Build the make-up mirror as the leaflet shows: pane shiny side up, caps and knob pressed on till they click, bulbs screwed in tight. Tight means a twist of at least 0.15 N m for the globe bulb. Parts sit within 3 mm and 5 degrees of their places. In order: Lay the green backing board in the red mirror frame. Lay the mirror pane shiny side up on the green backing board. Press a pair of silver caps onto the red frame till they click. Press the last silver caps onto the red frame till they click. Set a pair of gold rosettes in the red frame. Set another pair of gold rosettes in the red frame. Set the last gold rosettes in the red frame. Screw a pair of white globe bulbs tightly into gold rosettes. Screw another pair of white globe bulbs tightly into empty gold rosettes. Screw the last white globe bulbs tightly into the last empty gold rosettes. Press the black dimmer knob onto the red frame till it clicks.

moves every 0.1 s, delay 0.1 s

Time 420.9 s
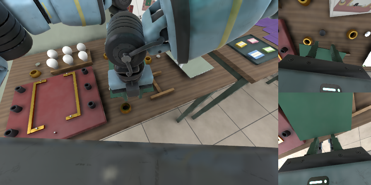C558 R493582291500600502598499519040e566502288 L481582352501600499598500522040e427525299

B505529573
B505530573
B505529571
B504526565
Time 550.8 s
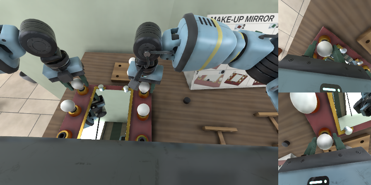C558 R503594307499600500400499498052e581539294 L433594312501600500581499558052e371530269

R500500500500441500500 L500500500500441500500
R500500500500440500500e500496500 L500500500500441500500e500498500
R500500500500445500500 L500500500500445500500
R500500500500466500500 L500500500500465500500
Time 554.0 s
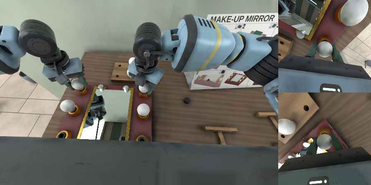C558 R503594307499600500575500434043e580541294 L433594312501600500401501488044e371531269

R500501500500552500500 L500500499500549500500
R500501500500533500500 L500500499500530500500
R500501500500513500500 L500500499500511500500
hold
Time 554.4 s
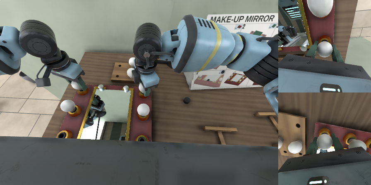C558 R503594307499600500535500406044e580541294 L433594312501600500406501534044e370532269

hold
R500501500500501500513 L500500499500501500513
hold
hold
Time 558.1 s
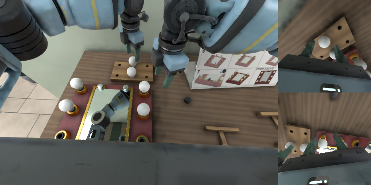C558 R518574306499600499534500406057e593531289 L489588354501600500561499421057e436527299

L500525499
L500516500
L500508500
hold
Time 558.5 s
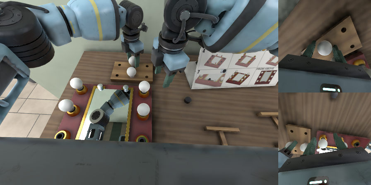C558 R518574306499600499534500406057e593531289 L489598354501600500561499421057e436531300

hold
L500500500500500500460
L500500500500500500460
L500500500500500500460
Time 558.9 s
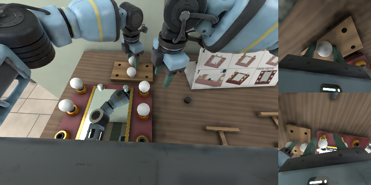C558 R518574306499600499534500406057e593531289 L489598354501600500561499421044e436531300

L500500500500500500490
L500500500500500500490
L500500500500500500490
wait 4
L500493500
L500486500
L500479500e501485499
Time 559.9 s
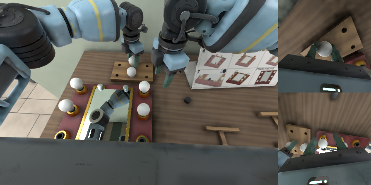C558 R518574306499600499534499406057e593531289 L489596354501600500561499421042e436530300

R499500500500499500507 L500474500
R495499504500491500500 L500468500
R490499509500481500500 L497464499500497500500
R482500516500467500500 L485465492500485500500
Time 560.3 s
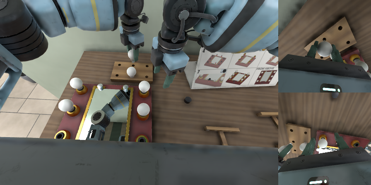C558 R517574308499600499543500410064e591531290 L489584354501600500561499421042e435522299

R475500522500456500500 L472470484500471500500
R472500524500451500500 L462477478500461500500e453477489
R471500524500449501500 L457484475499455500500e451478485
R472501524501448501500 L456488474499452500500e451481482
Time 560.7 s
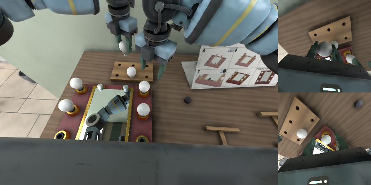C558 R507574317500600499588500453064e578532294 L477572346501600501590499456042e417513294

R472502524501449501500 L456491474499452501500e453485479
R473504524501451500500 L457493474499454501500e457488478
R474507523501453500500 L458495475499455500500e459490476
R477511520500458501500 L458496476500456500500e460492474
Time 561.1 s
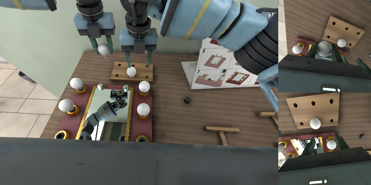C558 R494575327500600499597500526064e563532295 L459568335501600500597499525042e398507285

R483515516500468501500 L462497477500459500500e466494475
R491516509501482500500 L472498482499469501500
R497514503 L482498489499480501500e484503489
R500509501 L491499495500490500500
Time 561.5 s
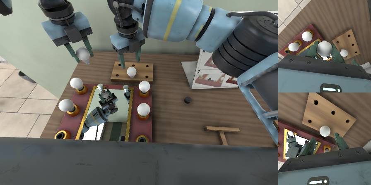C558 R488581332500600499579501561064e556535296 L445567326501600500571499570042e386506276

R501503501500500501500 L497500499500497500500
R500500500
hold
hold
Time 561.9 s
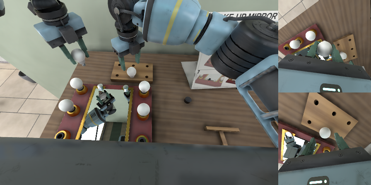C558 R488583332499600499579501561064e557535296 L443567325501600500567499574042e385507276

hold
R500510500
R500520500500500500493
R501528500
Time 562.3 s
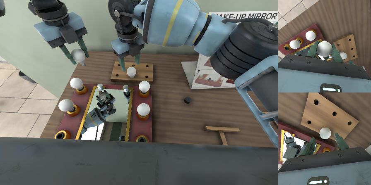C558 R488587332499600499579501561058e557538296 L443567325501600500567499574042e385507276

R501530500
R500524500
R500516500
R500507500
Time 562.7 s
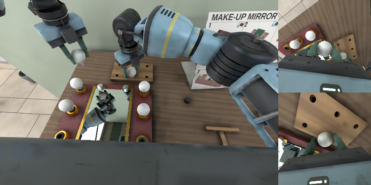C558 R488597332499600499579501561057e557543295 L443567325501600500567499574042e385507276

hold
R500500500
R500500500500500500460
R500500500500500500460
R500500500500500500460
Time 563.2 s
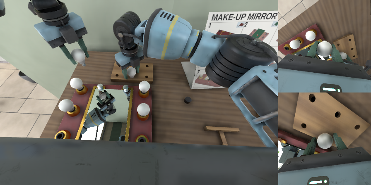C558 R488598332499600499579501561045e557543295 L443567325501600500567499574042e385507276

R500500500500500500490
R500500500500500500490
R500500500500500500490
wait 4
R500492500
R500482500
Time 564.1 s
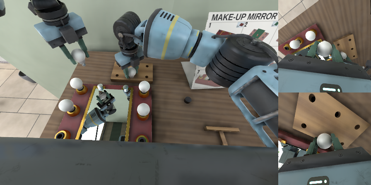C558 R488596332499600499579501561043e557543295 L443567325501600500567499574042e385507276

R500470500
R499464500
R499469500
R500480500
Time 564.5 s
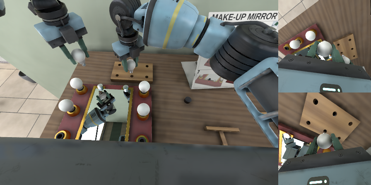C558 R488583332499600499579501561043e557536296 L443567325501600500567499574042e385507276

R500491500
hold
R500500500
hold
B499500501
B491501506
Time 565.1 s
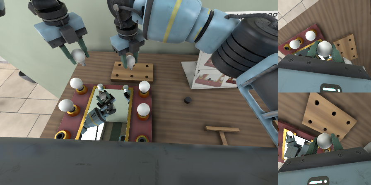C558 R488581332499600499579501561043e556534295 L443567325501600500567499574042e385507276

B477501515
B462502525
B451502532
B446502535
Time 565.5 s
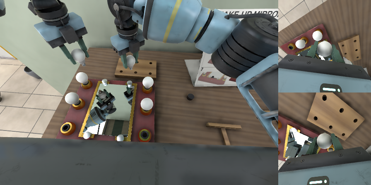C558 R488581332499600499579502561043e555534293 L443567325501600499567500574042e384507271

B446502535
B454502530
B467502522
B483501512
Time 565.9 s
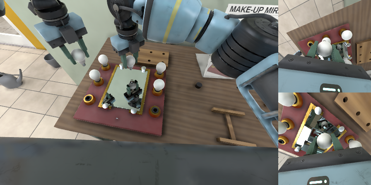C558 R488581333499600500579501561043e556535295 L443567325501600500567499574042e385507275

hold
hold
R501501502
hold
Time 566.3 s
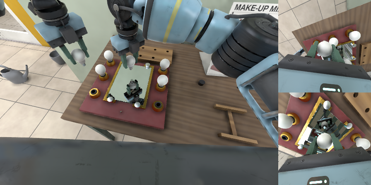C558 R488581332499600499579501561043e556534295 L443567325501600500567500574042e385507275

hold
hold
hold
R504491495500491500500 L503501491500492500500
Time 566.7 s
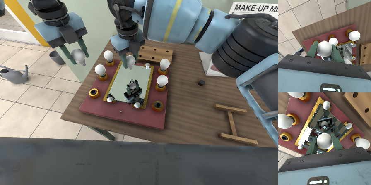C558 R488581332499600499579501561043e557534295 L443567325501600500567499574042e385507276

R508482487500481500500 L506503479500483500500e493504496
R514478478500469500500 L509512468501474500500e490508495
R518480472500458500500 L511523460500467500500
R522483469500451500500 L510529466500472500500
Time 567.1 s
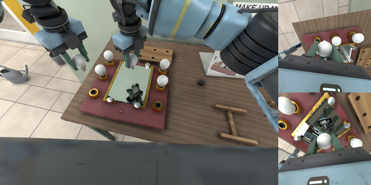C558 R493574326499600500553501585043e565531295 L447571315501600500543499590042e382509274

R523486467499448500500e532488496 L507531478500481500500
R523490466499447500500e533487494 L504526490500491499500
R523493465499447500500 L501518497
R523496465500447500500e528494493 L500509500500499500500
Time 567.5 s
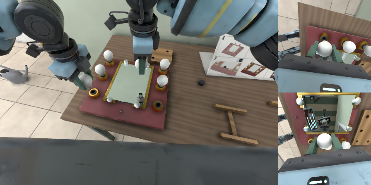C558 R503568311499600500479500598043e579527293 L449582306502600500520500598042e381512275

R523500465500446500500e530492491
R523507466499447500500 L500500500
R523515466499448499500
R518526473499458499500
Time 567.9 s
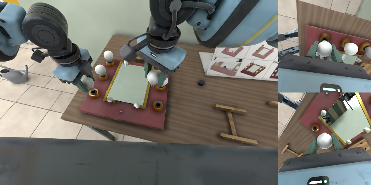C558 R513570297499600500416499554043e591529290 L449584307501600500520500598042e381513275

R512533482500472500500
R506531491500486500500
R502521497500495500500
R500510500
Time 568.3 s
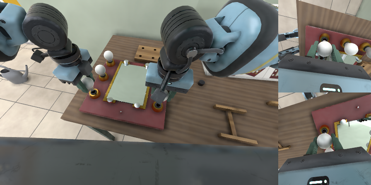C558 R517582290499600500402499520043e595537289 L449584307501600500520500598042e381513275

R500503500
hold
hold
hold
R500503500 L500504500
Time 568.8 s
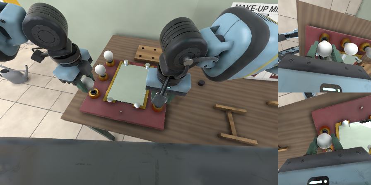C558 R517584290499600500402499520043e595537289 L449584307501600500520500598042e381513275

R500507500 L500507500
R500510500 L500509500
R500510500 L500509500
R500509500 L501509500
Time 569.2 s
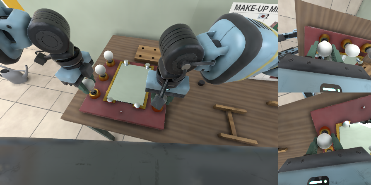C558 R517588290499600499402499520043e595539289 L449587307501600500520500598042e381514276

R500508500e501501500 L501509500
R500506500
L501502500
hold
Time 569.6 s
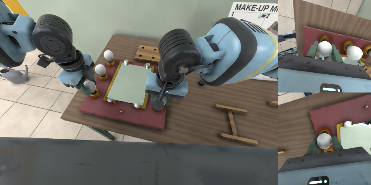C558 R517589290500600500402500520043e595539289 L449589307501600500520500598042e382515276

hold
R500500500 L500500500
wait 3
R501501500500517500507 L502501501500523500508e497512502
R501502500500535500500 L502501501500547500500
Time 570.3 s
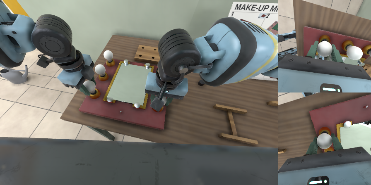C558 R517589290500600500404500529043e595539289 L449589307501600500532500595043e381517276

R501503500500543500500 L502501501499557499500
R501503500500544500500 L502501501499559500500
R501503500500544500500 L502501501500559500500e500504501
R501503500500544500500 L502501500500559500500
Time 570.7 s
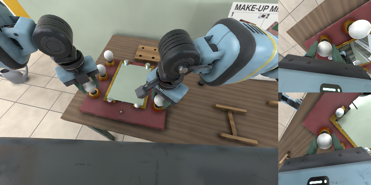C558 R518589290500600500441500581043e595540289 L449589307501600500592499538043e380521277

R501503500500544500500e501499500 L502501500500559500500e500502501
R501503500500544500500 L502501500500560500500
R501503500500544500500 L502501500500560500500e501502501
R501503500500544500500 L502501500500560500500
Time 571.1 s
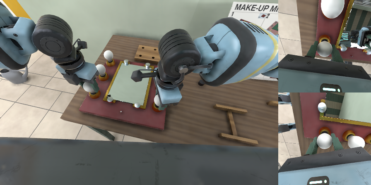C558 R518589290500600499501501600043e596539289 L449589307501600500589499454043e380522277

R501502500500545500500 L502501500500560500500
R501502500500545500500e501499499 L502501500500560501500e502502501
R501502500500545500500 L501501500500560501500
R501502501500544500500 L501501500500559500500e501503501
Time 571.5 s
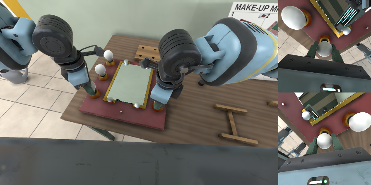C558 R518589290499600499563501578043e596539289 L449590307501600500521500402043e380523277

R501502501500544500500 L501501501500559500500
R501502501500545500500 L501501501500560500500e501503501
R501502500500544500500 L501501501500559500500
R501502500500544500500e501498500 L501501501500559500500e500501501
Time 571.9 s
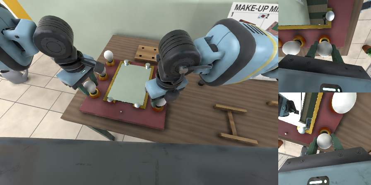C558 R518589290499600499597501524043e596540289 L449590307501600500439501421043e380525277

R501502500500544500500 L501501501500560500500
R501502500499544500500 L501501501500559500500e502500501
R501502500499544500500 L501501501500559500500
R501502500500544500500 L501501501500559500500
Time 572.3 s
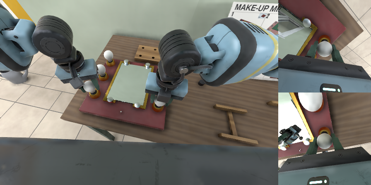C558 R517589290499600499592501460043e596539289 L449590306501600500400501497043e379525277

R501502500500544500500 L501501501500559500500e501503501
R501502500500540500510 L502501501500554500510
R501502500500506500509 L502501502500515500509
R501502500500466500500e501498500 L501501501500470500500e501498501
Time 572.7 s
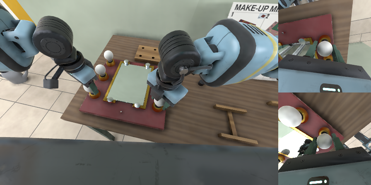C558 R517590290499600499567500425052e596540288 L450590307502600500417502555052e379527277

R501500500500445500500 L499500500500447500500
R500499500500441500500 L499500500500441500500
R500500500500441500500 L500500500500441500500e501496500
R500500501500441500500 L500500500500441500500
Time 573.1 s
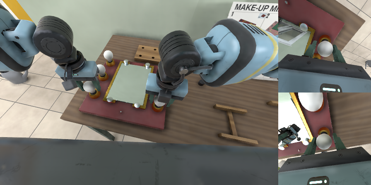C558 R518590290499600499600501501052e596539288 L449590307502600500403502475052e379525277

R500500500500442500500e500499500 L500500500500442500500
R499500500500441501500 L500500500500441500500
R500500500500441501500 L500500500500441500500e502498501
R501500500500441500500 L500501500500440500500
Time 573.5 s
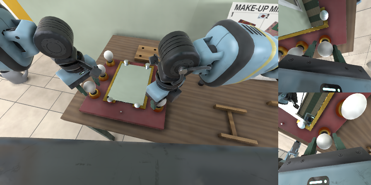C558 R518590290499600499564501577052e596540288 L449590307501600500457501410052e380525277

R500500500501441500500 L500500500500441500500e501496500
R499500500500441500500 L500500499500441500500
R500500500500441500500 L500500500500441500500e501496500
R500500500500441500500e501498500 L500500500500442500500
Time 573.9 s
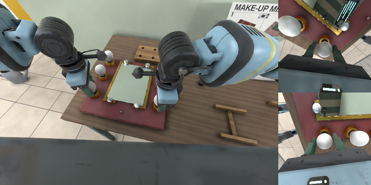C558 R518590290500600499481501598052e595540289 L449590307501600500542500409052e380523277

R500500500500441500500 L500500500500442500500
R500500500500442500500 L500500500500442500500
R500501500500441500500 L500500500500440500500e499496499
R500500500500440500500 L500500500500440500500
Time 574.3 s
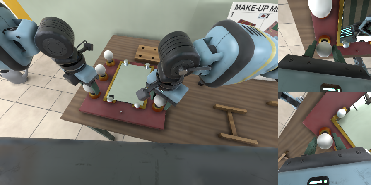C558 R518590290500600500412500548052e596540288 L449590307501600500597499475052e380522277

R500500500500441500500 L500500500500442500500e499497499
R500500500500442500500 L500500500500442500500
R500500500500442500500e501498500 L500500500501441500500e500495499
R500500500500441500500 L500500500501441500500
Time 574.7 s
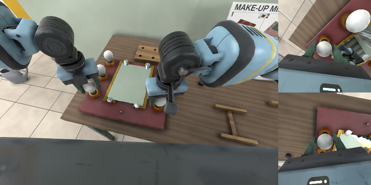C558 R518590290499600500407499463052e596540288 L449590307501600500581499558052e381520277

R500500500500441500500 L500500500500441500500e500494499
R500500500500446500488 L500500500500446499488
R500500500500485500500 L500500500500485500500
R500500500500530500500 L500500500500530500500
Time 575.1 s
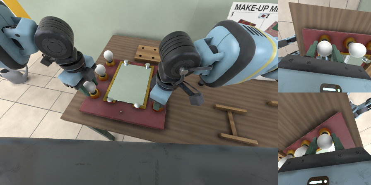C558 R518590290499600500445499416044e596540288 L449590306501600500533500594044e381519277

R500500500500554500500e500498500 L500500501500554500500e500503500
R501500501500559500500 L500500501500559500500
R501500501499559500500 L500500501500559500500e499503500
R501500501499560500500 L501500501500560500500
